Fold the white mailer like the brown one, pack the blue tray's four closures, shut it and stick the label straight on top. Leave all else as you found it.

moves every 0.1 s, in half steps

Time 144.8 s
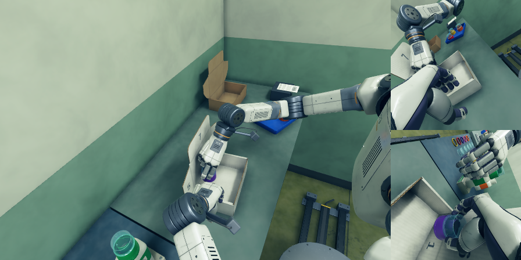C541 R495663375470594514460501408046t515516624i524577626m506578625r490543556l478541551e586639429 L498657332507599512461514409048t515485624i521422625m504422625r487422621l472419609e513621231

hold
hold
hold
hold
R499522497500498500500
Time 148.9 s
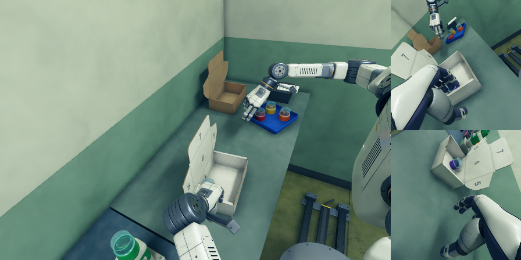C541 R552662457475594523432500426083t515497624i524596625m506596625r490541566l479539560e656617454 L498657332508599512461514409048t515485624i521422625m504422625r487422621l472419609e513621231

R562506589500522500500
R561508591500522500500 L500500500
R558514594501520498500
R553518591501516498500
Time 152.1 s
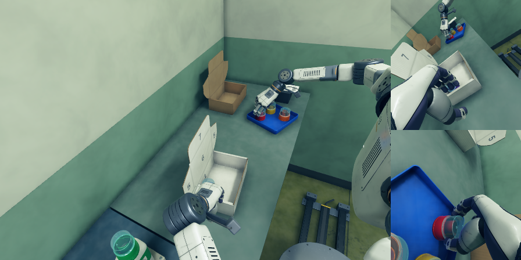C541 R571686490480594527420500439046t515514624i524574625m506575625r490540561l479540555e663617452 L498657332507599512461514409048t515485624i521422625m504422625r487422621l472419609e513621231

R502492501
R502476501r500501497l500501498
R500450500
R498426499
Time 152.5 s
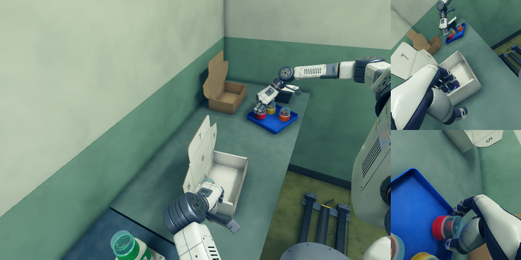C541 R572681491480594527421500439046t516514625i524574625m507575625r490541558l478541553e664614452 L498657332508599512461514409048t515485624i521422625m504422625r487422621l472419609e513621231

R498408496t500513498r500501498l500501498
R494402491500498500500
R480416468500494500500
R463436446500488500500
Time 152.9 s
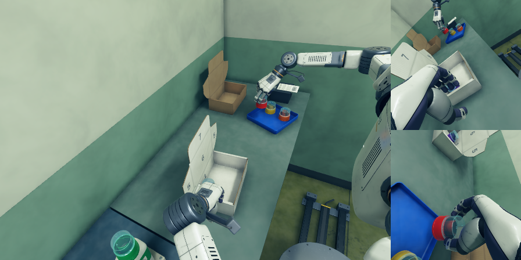C541 R570662488479594527422500438045t515514624i524574625m507575625r490542556l478542551e666606453 L498657332507599512461514409048t515485624i521422625m504422625r487422621l472419609e512621231

R452464427500484500500
R446488418500482500500
R443500414498482499500
R442500413497480501500
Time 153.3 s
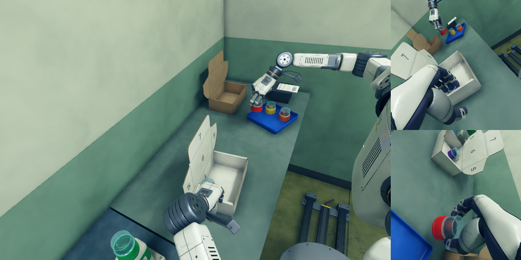C541 R559658471477594524430501429045t515514624i524574625m507575625r490542556l478542551e661611454 L498657332507599512461514409048t515485624i521422625m504422625r487422621l472419609e512621231

R443500414499480502500e455536504
R443500411500480500500
R443498411500482500500
R443500411500482500500
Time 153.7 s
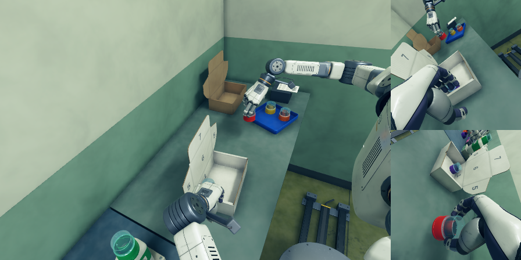C541 R546657452473594520441500419045t515514624i524574625m507575625r490542556l478542551e651619454 L498657332507599512461514409048t515485624i521422625m504422625r487422621l472419609e513621231

R442500413499482502500
R442500413499480502500
R443498414500480500500
R443498414500482500500
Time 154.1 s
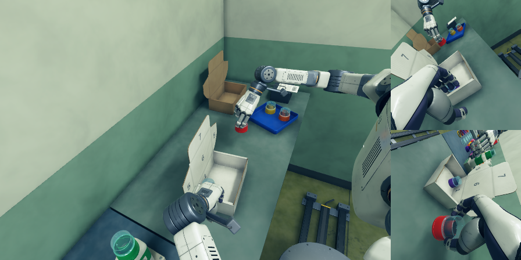C541 R534657434471594516453500412045t515514624i524574625m507575625r490542556l478542551e636627453 L498657332507599512461514409048t515485624i521422625m504422625r487422621l472419609e513621231

R442502413500486500500
R439506414500488500500
R437510417500492500500
R436512419
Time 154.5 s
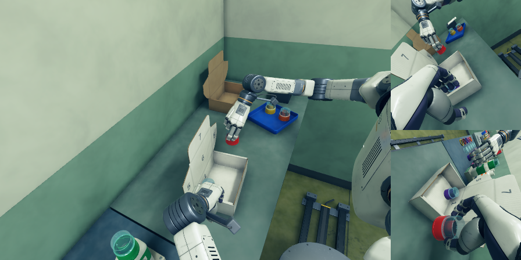C541 R521658416469594514461501408045t515514624i524574625m507575625r490542556l478542551e618633449 L498657332507599512461514409048t515485624i521422625m504422625r487422621l472419609e513621231

R435514420499498502500
R435514423
R446514432
R456510446
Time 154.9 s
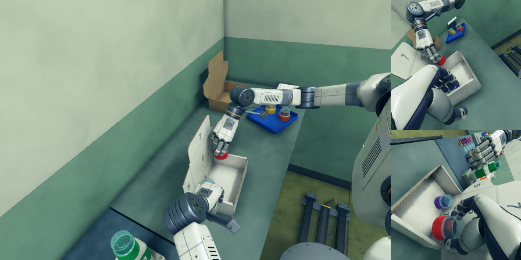C541 R508662400469594513462500408045t515514624i524574625m507575625r490542556l478542551e603637441 L498657332507599512461514409048t515485624i521422625m504422625r487422621l472419609e513621231

R469508463
R480506475
R490502489
hold
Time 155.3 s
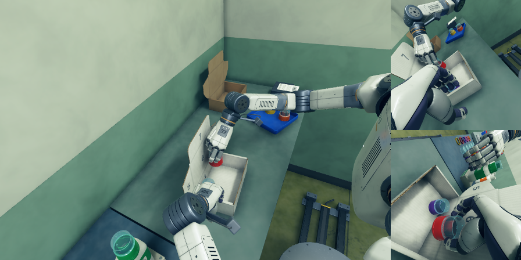C541 R503663394469594513461500408045t515514624i524574625m507575625r490542556l478542551e597638438 L498657332507599512461514409048t515485624i521422625m504422625r487422621l472419609e513621231

hold
hold
hold
R500522500
R500548500e509512496
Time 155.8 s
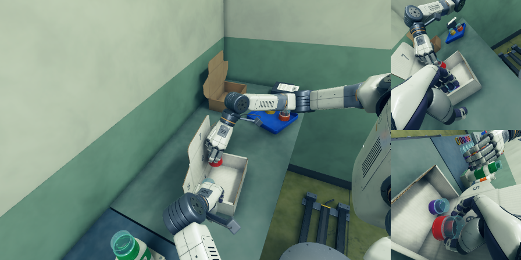C541 R503664394469594513461500408045t515514624i524574625m507575625r490542556l478542551e598639438 L498657332507599512461514409048t515485624i521422625m504422625r487422621l472419609e513621231

R500574500
R500586500
R501580498
R501564498
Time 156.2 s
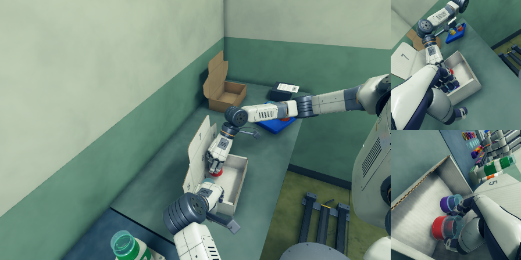C541 R503680394469594513461500408045t515514624i524574625m507575625r490542556l478542551e601644435 L498657332507599512461514409048t515485624i521422625m504422625r487422621l472419609e513621231

R500542500
R500522500
R500508500
hold
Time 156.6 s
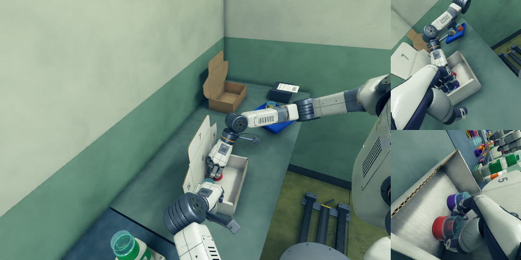C541 R503686394468594513461500408045t515514624i524574625m507575625r490542556l478542551e602646434 L498657332507599512461514409048t515485624i521422625m504422625r487422621l472419609e513621231

hold
Rt501509500i499496500m499495499r500501500
R500498500t500503500i500499500m500498500
R500494500t500499500i500501500m500501500r500499500
R500486500t500497500i500503500m501503500r500499500
R500468500t500495500i500505500m500505500
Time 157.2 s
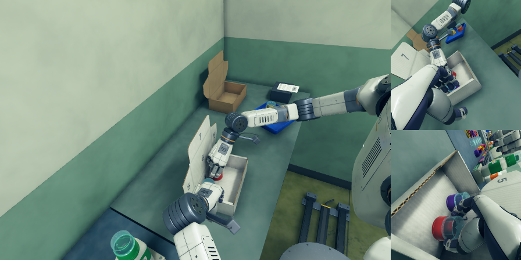C541 R503685394469594513461500408049t515512624i524576626m507577626r490542556l478542551e602646434 L498657332508599512461514409048t515485624i521422625m504422625r487422621l472419609e513621231

R502448501t500485500i500518500m500518500r500500503l500498504
R504424505i500519500m500519500r500499504l500499503
R509408513r500499507l501498506
R528416534m500505499
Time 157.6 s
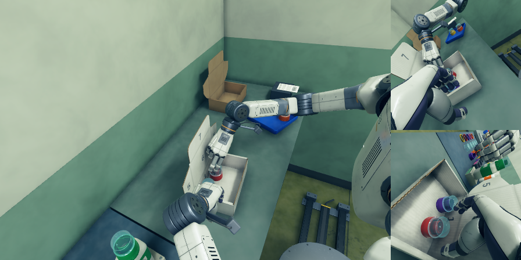C541 R504670395468594513461500408082t515498625i524595626m507596626r490541561l478540555e600641438 L498657332508599512461514409048t515485624i521422625m504422625r487422621l472419609e513621231

R549438560r500500504l500500503
R566464578l500500502
R572482584r500500502l500500502
R573494582499502497500
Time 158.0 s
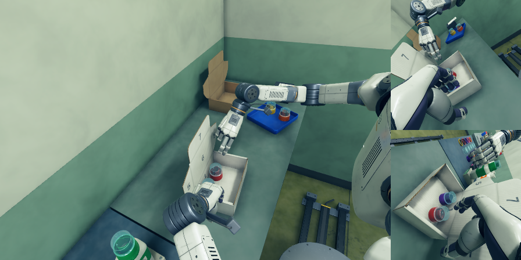C541 R516661410468594513461500408084t515497624i524596626m507597625r490541565l478539559e614635446 L498657332508599512461514409048t515485624i521422625m504422625r487422621l472419609e513621231

R576496582499506497500
R581498578501510498500t500501500
R584500573500512500500
R587502568500516500500
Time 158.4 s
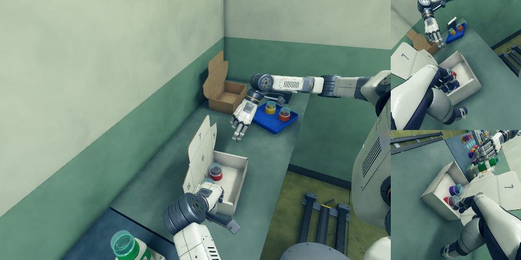C541 R533661426470594515456500410084t515497624i524596626m507597625r490540566l478539559e634630452 L498657332508599512461514409048t515485624i521422625m504422625r487422621l472419609e513621231

R591504565500518500500
R589504564500518500500
R591502565501518498500e607414504
R589502564501518498500e595396499
